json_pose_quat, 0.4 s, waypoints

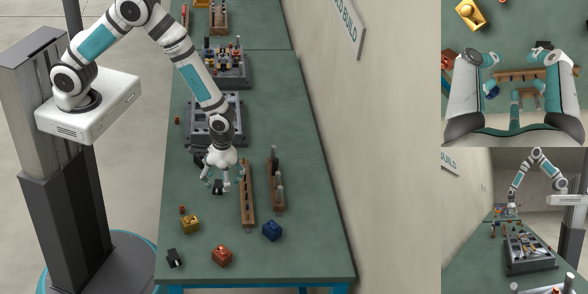R 539 59 995, 0 1 -100, 56 83 0, 76, tips 0 -46 147, 44 -14 147, 27 38 146, -27 37 147, -44 -14 146. Base. Camera 1019 -1078 2164, -30 71 -64, 92 40 1
{"arm": {"position": [0.539, 0.059, 0.995], "rotation": [0.003, -0.294, -0.956, -0.002], "gripper": 0.076, "thumb": [0.000, -0.046, 0.147], "index": [0.044, -0.014, 0.147], "middle": [0.027, 0.038, 0.146], "ring": [-0.027, 0.037, 0.147], "little": [-0.044, -0.014, 0.146]}, "base": [0.000, 0.000, 0.000]}

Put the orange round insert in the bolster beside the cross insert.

{"arm": {"position": [0.603, -0.076, 0.993], "rotation": [0.001, -0.218, -0.976, 0.001], "gripper": 0.077, "index": [0.045, -0.014, 0.147], "ring": [-0.027, 0.038, 0.147], "little": [-0.044, -0.015, 0.146]}}
